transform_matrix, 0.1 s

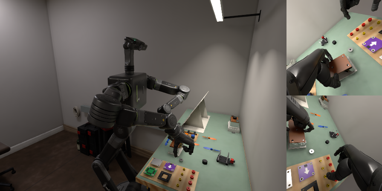R 391 -231 976, 0 0 -100, 83 56 0, 44, tips 15 6 125, 15 87 125, 6 43 74, -10 40 66, -21 39 60. L 331 -35 915, -2 -3 -100, -98 18 1, 31, tips 15 -16 108, 16 -79 108, 6 -45 63, -10 -43 56, -22 -41 51. Base. Camera 437 -945 1463, -34 91 -25, 94 35 0
right matrix: -0.559 0.829 -0.001 0.391 0.829 0.559 0.000 -0.231 0.001 -0.001 -1.000 0.976; gripper: 0.044; thumb: 0.015 0.006 0.125; index: 0.015 0.087 0.125; middle: 0.006 0.043 0.074; ring: -0.010 0.040 0.066; little: -0.021 0.039 0.060
left matrix: -0.177 -0.984 -0.015 0.331 -0.984 0.177 -0.026 -0.035 0.029 0.010 -1.000 0.915; gripper: 0.031; thumb: 0.015 -0.016 0.108; index: 0.016 -0.079 0.108; middle: 0.006 -0.045 0.063; ring: -0.010 -0.043 0.056; little: -0.022 -0.041 0.051
base: 0.000 0.000 0.000

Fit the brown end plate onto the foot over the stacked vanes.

right matrix: -0.559 0.829 -0.002 0.393 0.829 0.559 0.000 -0.231 0.001 -0.001 -1.000 0.975; index: 0.015 0.086 0.125; little: -0.021 0.040 0.059
left matrix: -0.177 -0.984 -0.016 0.331 -0.984 0.177 -0.028 -0.035 0.031 0.011 -0.999 0.906; gripper: 0.016; thumb: 0.016 -0.021 0.108; index: 0.016 -0.073 0.107; ring: -0.011 -0.042 0.056; little: -0.021 -0.041 0.052
